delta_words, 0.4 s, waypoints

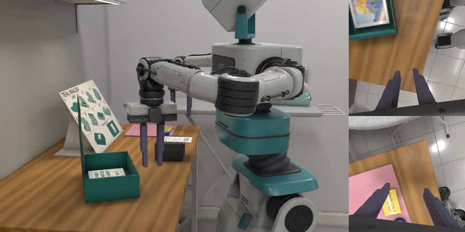R 34 430 2035, 0 100 0, 84 0 -53, 80. L -62 366 1080, -1 100 0, 96 1 26, 30. Base. Camera 519, 0 21 98, 100 0 0

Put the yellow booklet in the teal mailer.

R left 74 down 8 near 31 ccw 20 L right 0 B500500500
